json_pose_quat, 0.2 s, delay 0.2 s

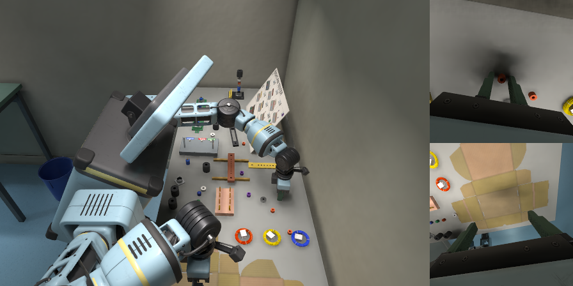R 341 -364 278, 0 0 -100, 0 -100 0, 110. L 629 108 14, 0 0 -100, -10 -100 0, 31. Base. Camera 388 -695 983, -3 76 -65, 100 4 0
{"right": {"position": [0.341, -0.364, 0.278], "rotation": [0.000, 1.000, 0.000, 0.000], "gripper": 0.110}, "left": {"position": [0.629, 0.108, 0.014], "rotation": [0.000, -0.999, 0.049, -0.001], "gripper": 0.031}, "base": [0.000, 0.000, 0.000]}

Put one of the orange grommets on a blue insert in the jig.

{"left": {"gripper": 0.000}}
